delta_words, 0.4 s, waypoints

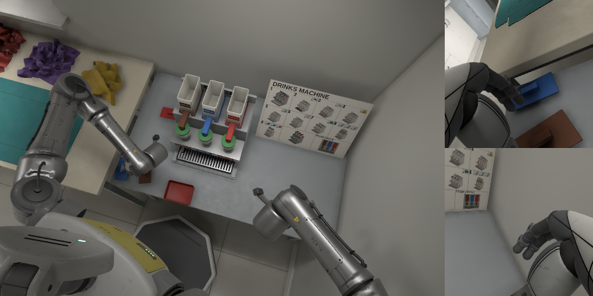R 217 929 115, 0 100 0, 93 0 36, 66, tips 12 9 134, 26 92 136, 7 92 135, -11 43 71. L -360 1192 327, 0 100 0, 100 0 8, 68, tips 12 -9 134, 26 -93 136, 7 -93 136, -11 -44 71. Base. Camera 1271, 0 94 33, 100 0 0

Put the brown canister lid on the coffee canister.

R right 0 open 1t500499500i500500500m500500500r500500500 L right 2 down 15 away 2 ccw 1 tipright 1 close 12t501493501i500507500m500507500r500500500 B500500500
